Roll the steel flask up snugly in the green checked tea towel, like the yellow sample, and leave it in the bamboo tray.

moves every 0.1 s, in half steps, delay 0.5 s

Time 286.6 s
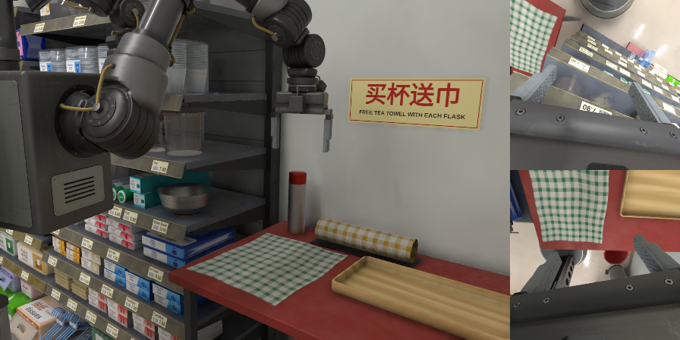C511 R525536483500600500592500460110e466436470 L418511522500600500408500540110e349430508

hold
B497500504
B488500514
B477499528
R493496495 L492496494 B466499542
B456498552
R495494497 B447497562
R497496497 B443496568
L500500497 B439496572
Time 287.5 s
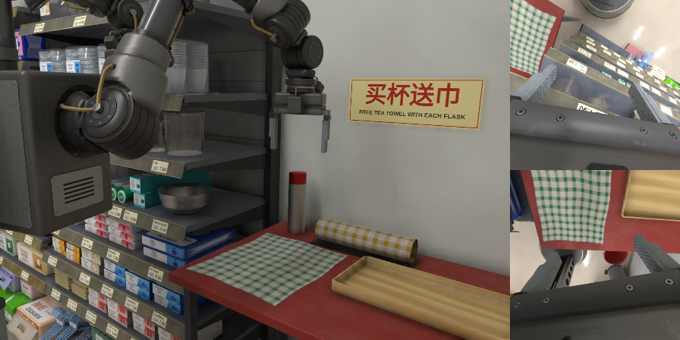C511 R524536484500600500593500463110e464436469 L415511521500600499407500537110e347430506

B438496572
B438496573
R500500497 B442496569
B447497562
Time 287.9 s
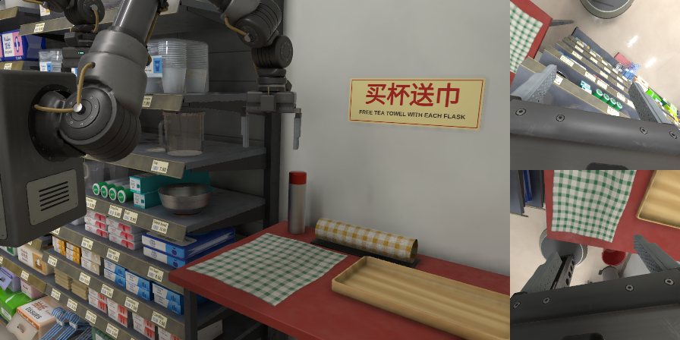C511 R503535490500600500598500482110e448436464 L389511504500600500402500518110e325430475

B456498551
L505502506 B464498541
R504504505 B475499530
R503502503 B487499515
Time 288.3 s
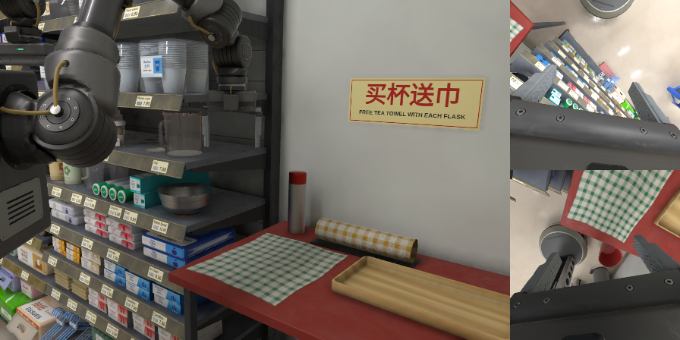C511 R482535491500600500600500501110e436436457 L368511483500600500400500499110e312430447

R504502502 L502502506 B497499502
B504499491
B508499480
B511499470
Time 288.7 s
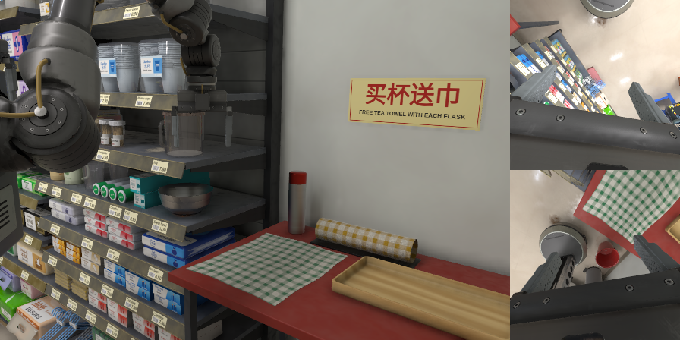C511 R466535489500600500599500517110e424436446 L355511462500600500401500483110e304430414

B513499462
R503498497 B516499452
L503500500 B519498444
B522498436
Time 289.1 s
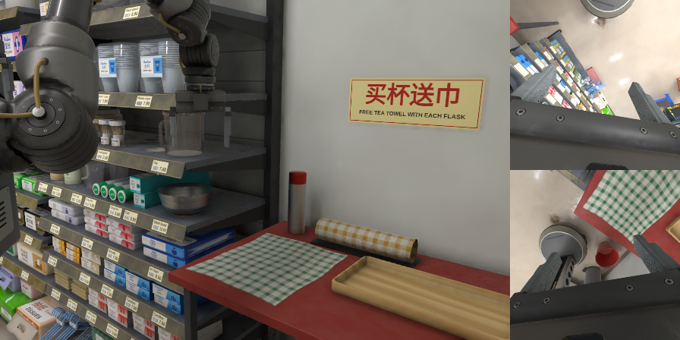C511 R468536488500600500599500515110e424436445 L356511463500600500401500485110e305430414

B523498433
R502502499 B524498429
B526498424
B526498423
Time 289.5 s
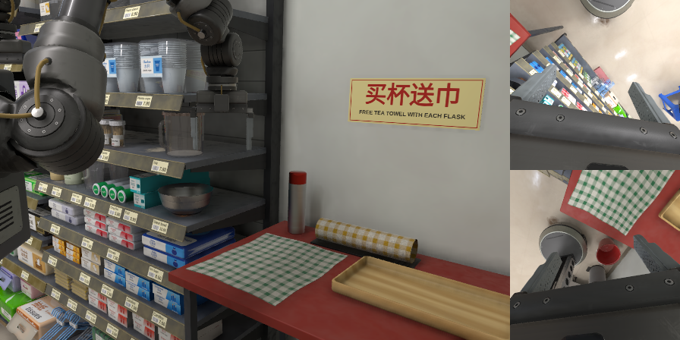C511 R483535479500600500600500502110e433436443 L369511470500600500400500498110e310430427

B526498423
B525498423
B524498426
B523498430
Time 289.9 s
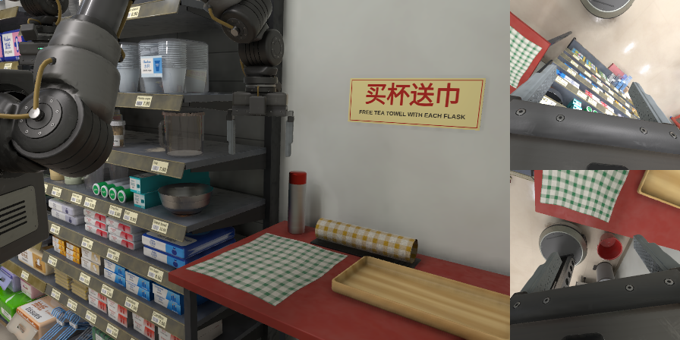C511 R504536462500600500598500480110e447436438 L391511478500600500402500520110e324430447

B521498437
B519498442
R498498501 B516498450
B513498459
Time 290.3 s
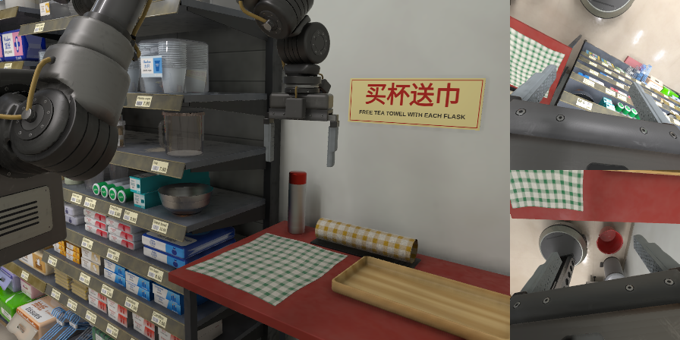C511 R522536438500600500591500458110e461436428 L416511480500600500409500542110e343430466

R498498501 L497498500 B510499469
B507499479
R497498503 B503499489
L496500501
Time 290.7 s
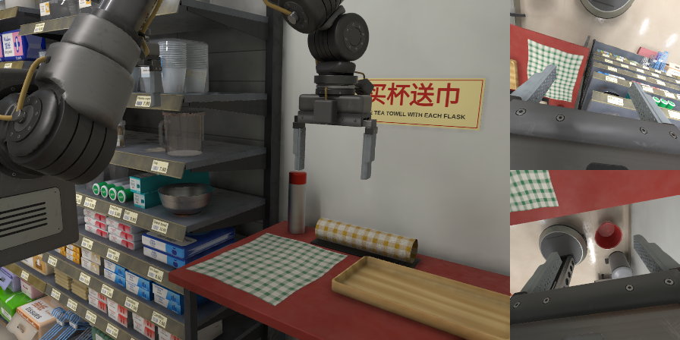C511 R532536416500600500581500442110e470436418 L435511478500600500419500558110e363430478

R497498503 L496500501
hold
hold
hold
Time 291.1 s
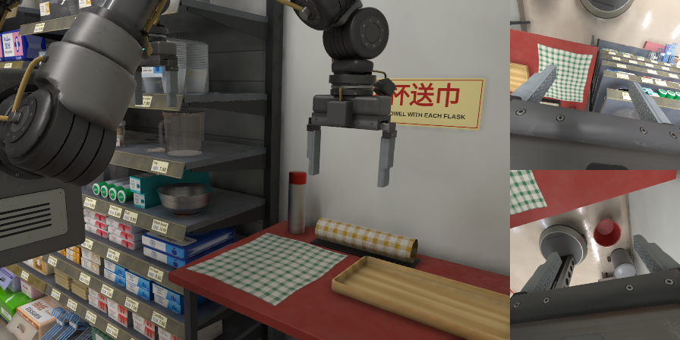C511 R535536407500600500576500435110e474436412 L444511476500600500424500565110e373430483

hold
hold
hold
B500500500
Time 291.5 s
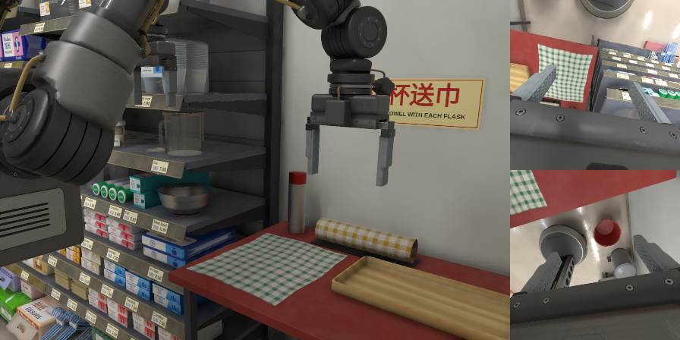C511 R535535407500600500576500435110e474436412 L443511476500600500424500565110e373430483

R500508500e500508500 L500508500e500508500
R500522500e500522500 L500522500e500522500
R500538500e500538500 L500538500e500538500
R500548500e501546502 L500548500e501546502
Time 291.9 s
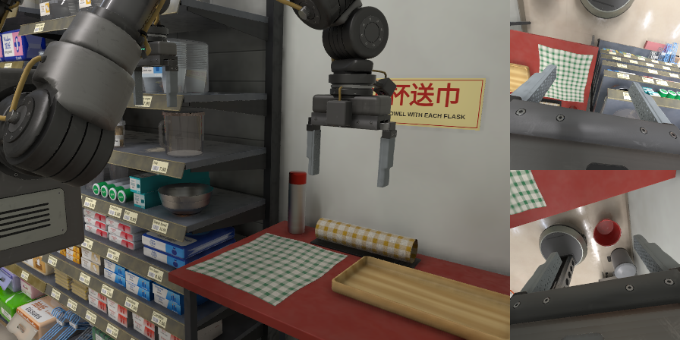C511 R535536407500600500576500435110e474436412 L443511476500600500424500565110e373430483

R500556500e505550503 L500556500e504548505
R500554500e504548502 L500554500e503548503
R500548500e501546502 L500548500e501546502
R500544500e498544501 L500544500e500544500
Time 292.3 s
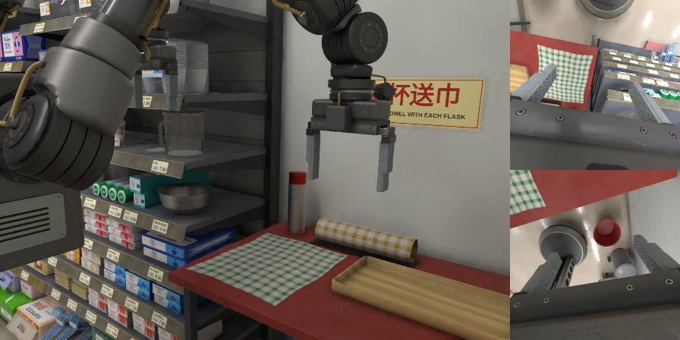C511 R535540407500600500576500435110e474439412 L443515475500600500424500565110e374434483

R500544500e498544501 L497544500e500544500
R498544501e500546500 L497546500e500546500
R500544500e499546498 L500544500e500546500
R500544500e499546498 L500544500e500546500
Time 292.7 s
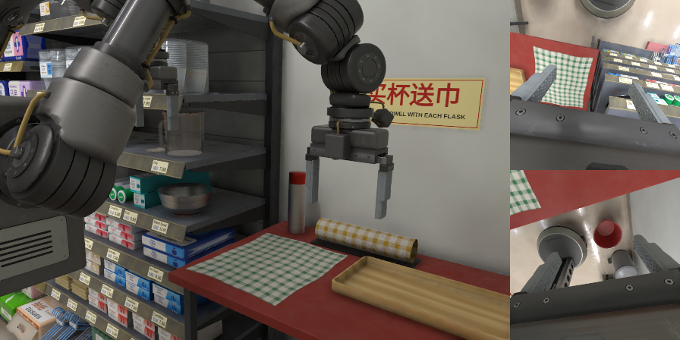C511 R535549407500600500576500435110e475447412 L444524476500600500424500565110e374441484

R500546500e500546500 L500546500e500546500
R500544500e497544500 L500544500e499544498
R499544498e500544500 L500544500e500544500
R499540498e497542500 L500540500e499544498
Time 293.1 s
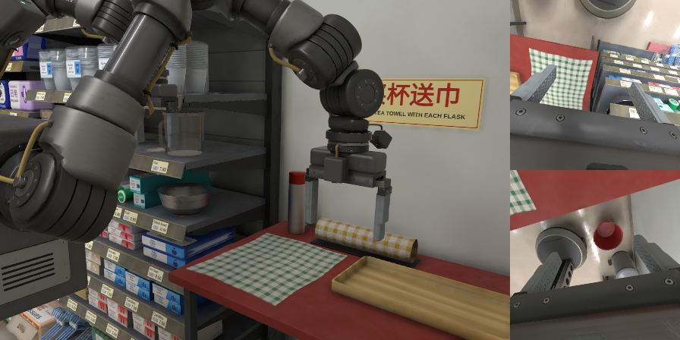C511 R535558407500600500576500435110e475456412 L443533476500600500424500565110e374450484

R500532500e493540495 L500532500e496542495
R498518501e493526495 L500518500e495528494
hold
hold
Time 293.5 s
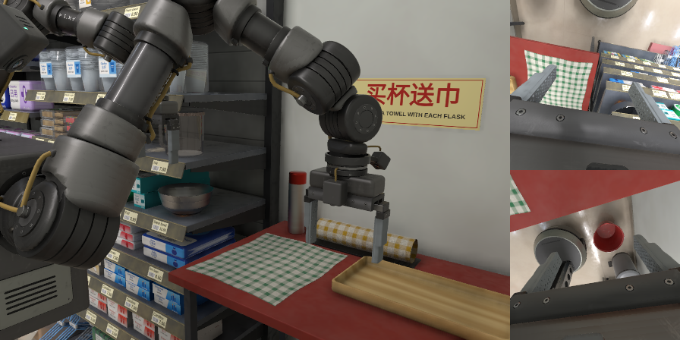C511 R535568407500600500576500435110e475467412 L443543476500600500424500565110e374461484

R500500500
hold
hold
R505494496491500502500
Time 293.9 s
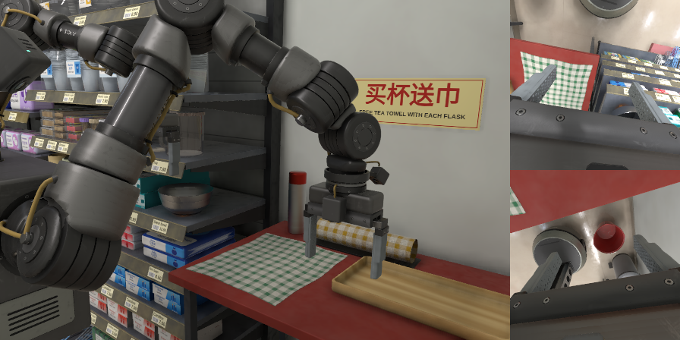C511 R535572407500600500576500435110e474472412 L444548476500600500424500565110e374467483

R511484491481502503500
R522468486466502506500 L498500501
R531456481453502509500
R542440475438504511500
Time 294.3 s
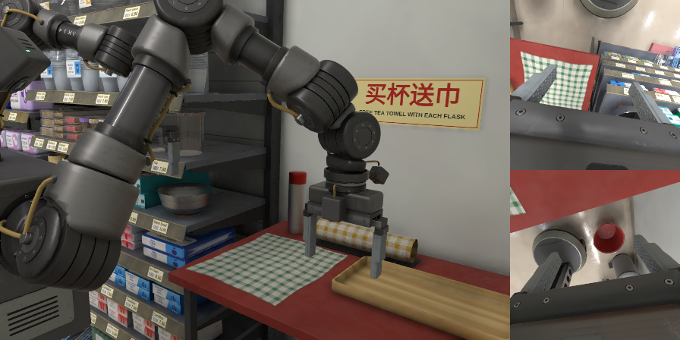C511 R535572407500600500576500435110e474472412 L444548476500600500424500565110e374467483

R548430470428504512500
R550422470423504511500
R550418473421504513500
R550416473421504513500
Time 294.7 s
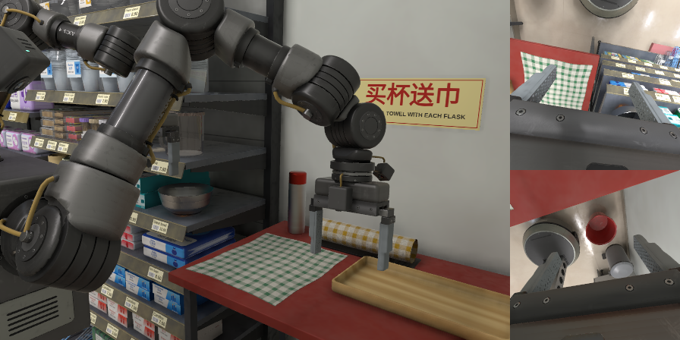C511 R539567404496598480575490435110e474476419 L443548475500600500424500565110e373467483

R552416474421504513500
R552414474420502511500
R553412478420502511500
R551410483420502511500
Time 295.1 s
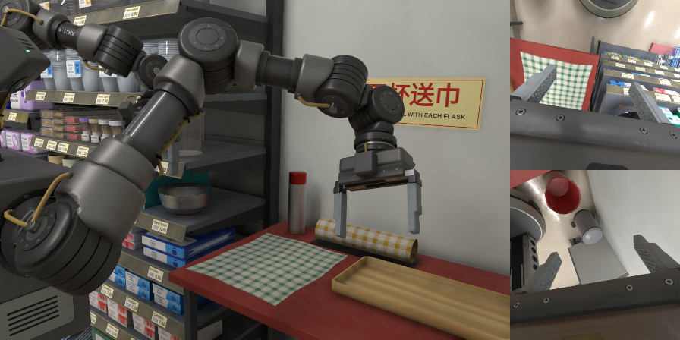C511 R547554399489580441575468442110e478487432 L443548476500600500424500565110e373467483

R551410488417502511500
R542416506417502508500e561632479
R533424532419502507500
R518434567419504501500
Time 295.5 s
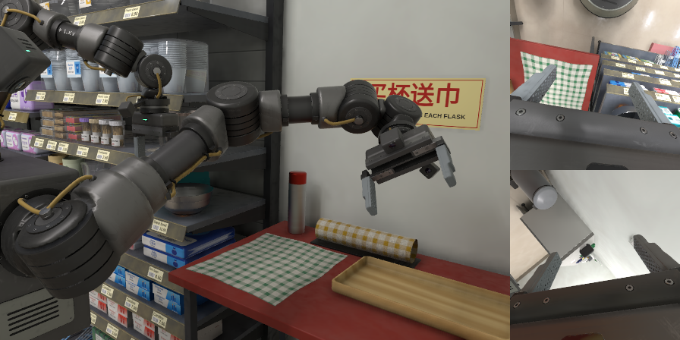C511 R558535394482533407578447466110e492520447 L443548476500600500424500565110e373467483

R504444594419506498500
R494452619418506497500
R490458630420504495500e521576469
R487462638420502495500e519562467
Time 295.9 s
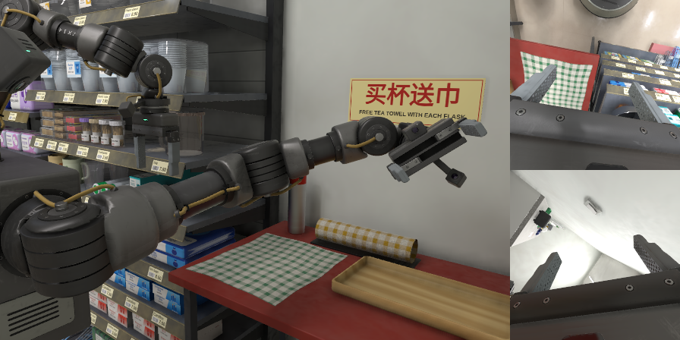C511 R566520394480486403580441492110e501539446 L443548476500600500424500565110e373467483

R485462639419502498500e520552465
R486466644418500500500
R489468644419498501500
R490472638423498506500
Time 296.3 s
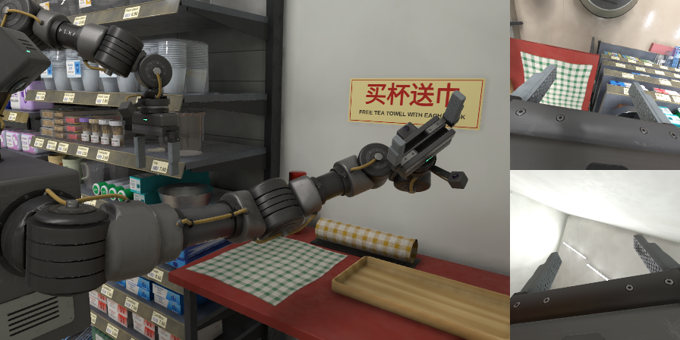C511 R566509416476434428579444524110e508562439 L443548476500600500424500565110e373467483

R490474630427498507500e537544426
R491478624433498508500e543536412
R493484614437498509500
R495490592450498509500
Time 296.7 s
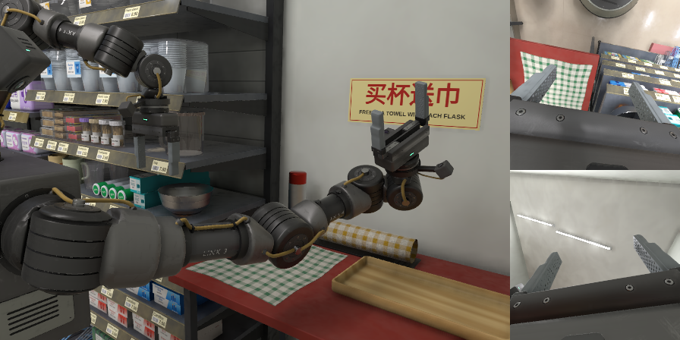C511 R564502444475407472578464551110e512571432 L443548476500600500424500565110e373467483

R497494564463500506500
R497494534479500503500
hold
hold
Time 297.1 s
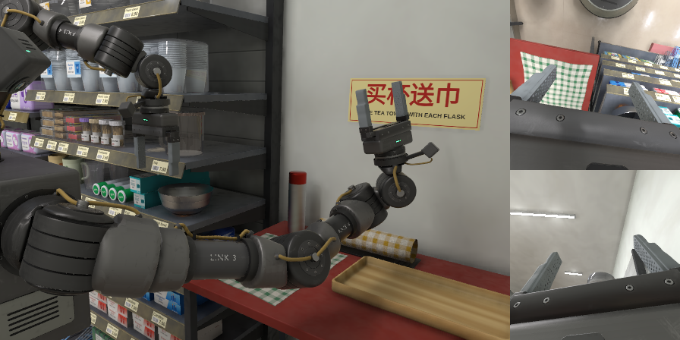C511 R562498468480403515578493562110e519578418 L443548476500600500424500565110e373467483

R500498500
hold
hold
R497510508494504500500 L500502500500494500500
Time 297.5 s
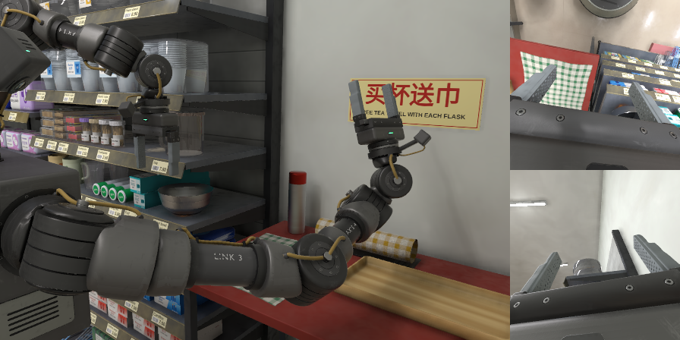C511 R562497477483406531578506562110e522577412 L443548476500600500424500565110e373467483

R494522521487508498500 L500506500500488500500
R491542542475512495500 L500512503499478498500
R487560559464518492500 L500516503499468498491
R483582575451522489500 L498520504499458498500
R481596585444526487500 L500524503499452498482
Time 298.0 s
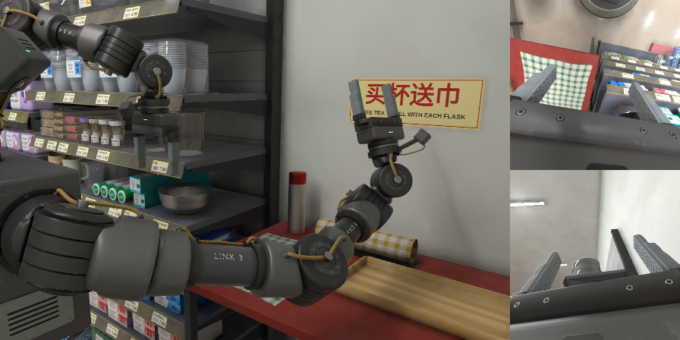C511 R562498477483407532579507561110e523577410 L443548476500600500423500564110e374467483

R482604589439526484500e523462435 L500526503497450500500
R480606591437526483500e521452451 L500526506497448500490
R478606588439524481500e517448464 L500524506497448500500
R474606583443520480500 L500524506499448498490
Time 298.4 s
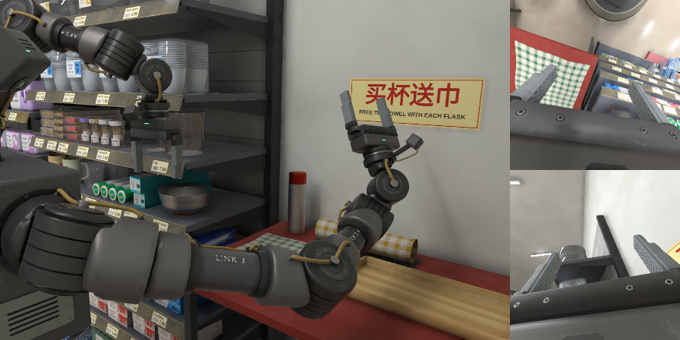C511 R560506486483415550584514552110e525577404 L443550476501600499414501551110e374468485

R470602576447516482500 L501524504499448498500
R465600573452514484500 L501526504497450500491
R461598568457512484500 L500526506497450500500
R458596565461510486500 L498526504496450498491
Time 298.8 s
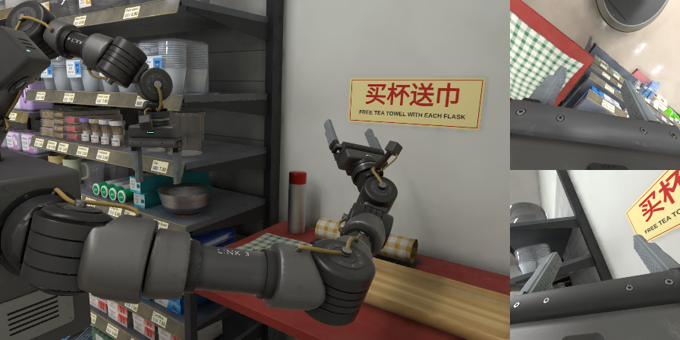C511 R556526503488443581593521529110e529572392 L444555477501600498402502518083e376471491

R456594562463508487500e496478538 L498524504497448500500
R454592560463506487500e494472545 L500524506497448500491
R454592560461506486500e490474553 L501524504497448500500
R457592558463506487500 L500526506497450500491
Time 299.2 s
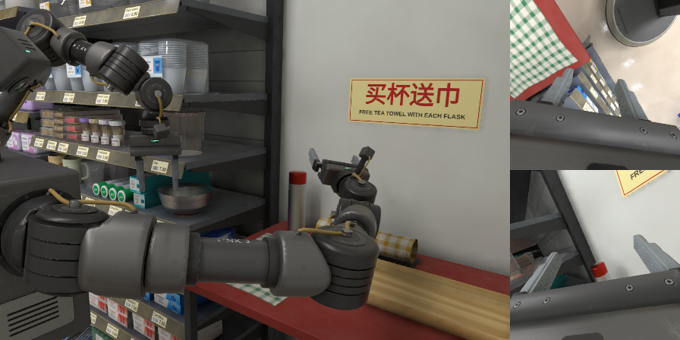C511 R550546518493474596598517512110e530565391 L444560478502600498401502483064e378474496

R461582552465506487500 L501522504497454500500
R467572544471504491500 L500520503497460500491
R476550531479502491500 L498514501497472500500
R486534520485502495500 L498510501497482500500
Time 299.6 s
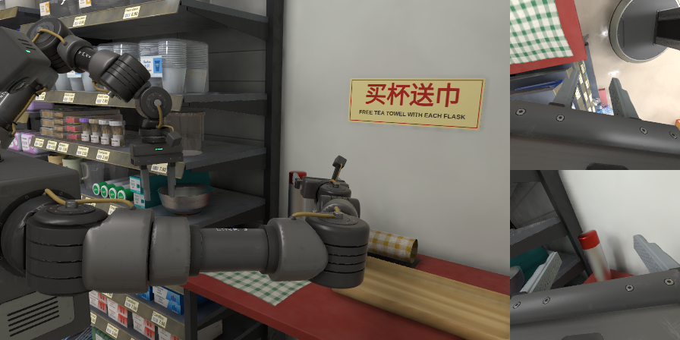C511 R542565530497500600599510503110e530561398 L444565479504600497413502450046e380477502

R492516509 L500504500
R495506504 L502500499500496500500
hold
hold
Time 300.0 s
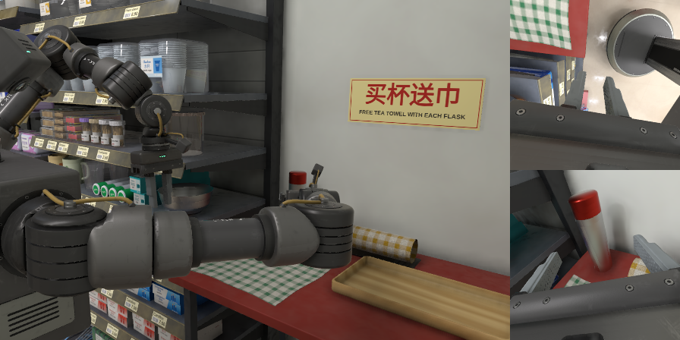C511 R535581540501521598600502499110e527559409 L444569479505600496432500427028e382481506

hold
R500502513 L498500501
R501508528500500500494
R502516551
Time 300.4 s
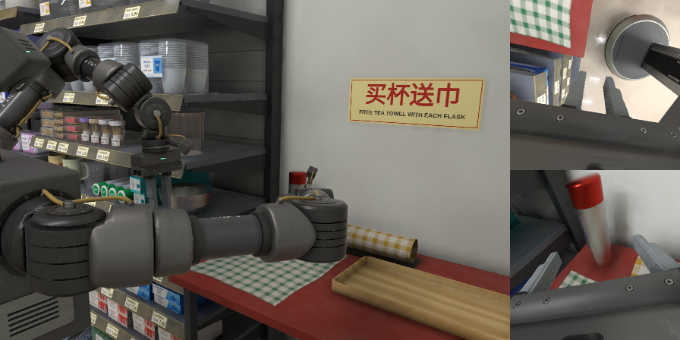C511 R533584542502526597600500498110e525558413 L444570479505600496437500423028e382482507

R502520570500500500483
R501522578
R501522575500500500491
R501518560
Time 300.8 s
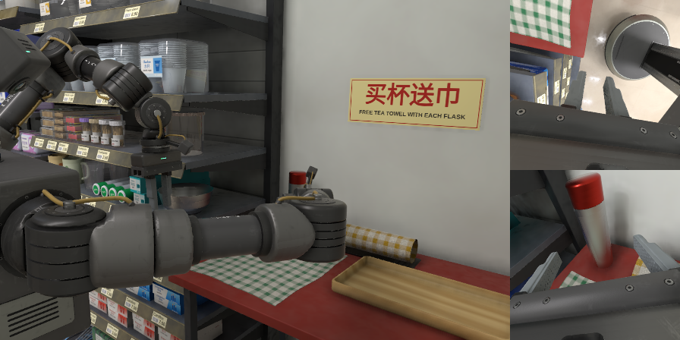C511 R533584544502526597600500498110e525558413 L444570479505600496437500423028e382482507

R501512544500500500494
R502506530
R501504520
hold
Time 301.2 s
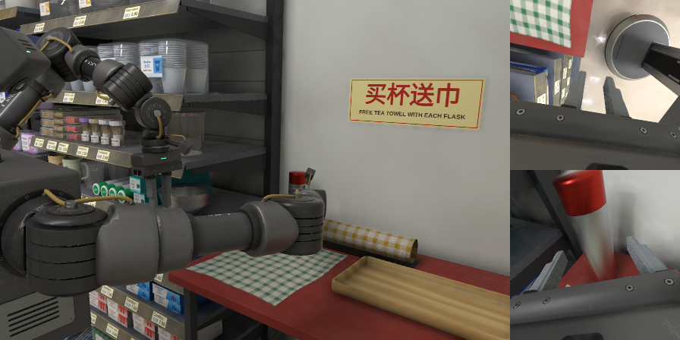C511 R533588557501526597600500499084e518561427 L444570480505600496437500423028e382482507

hold
hold
R500498500500500500468
hold
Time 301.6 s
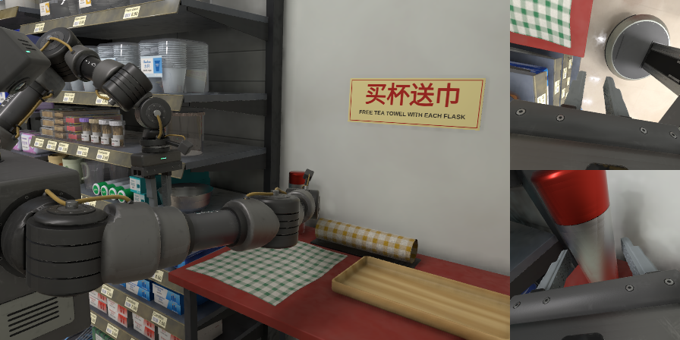C511 R534591565501526597600500499076e508563439 L444570480505600496437500423028e382482507

hold
hold
hold
hold
